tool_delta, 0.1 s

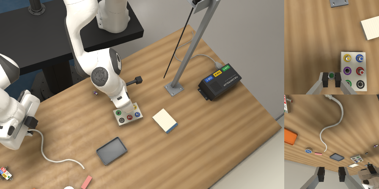R -276 1062 344, 36 93 -9, 25 0 97, 27. L 77 1175 561, 40 90 19, 43 0 -90, 13. Camera 1262, 12 90 43, 99 -13 0

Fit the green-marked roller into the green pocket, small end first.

R500500500 L487512495499519502496
